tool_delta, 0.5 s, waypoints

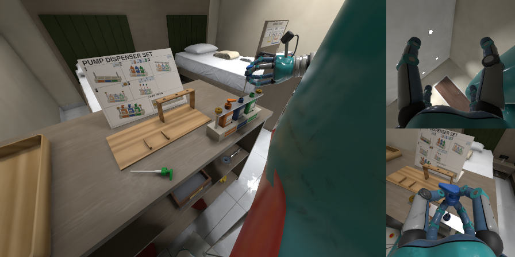R 204 161 480, -82 33 47, 57 57 59, 19, tips 0 -17 122, 20 0 122, 0 15 122, -12 0 120. L -185 -281 -72, 81 -57 -12, -3 17 -98, 126, tips 0 73 123, 73 0 123, 0 -73 123, -73 0 123. Base. Head -52 41. Camera 1179, 0 66 75, 100 0 0

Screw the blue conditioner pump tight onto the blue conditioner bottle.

R462529517500500500485t500514492i480495490m499490496r506495497 L500500500 B500500500 E501500
